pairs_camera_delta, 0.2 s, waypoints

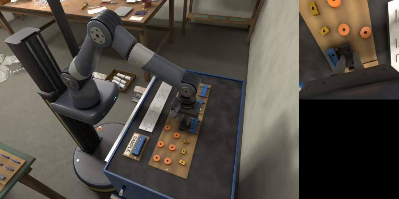R 153 96 794, 7 67 74, -91 -26 32, 25. Base. Camera 678, -7 -67 -74

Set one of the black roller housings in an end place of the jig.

position x=+0 y=+0 z=+0 grip=-11
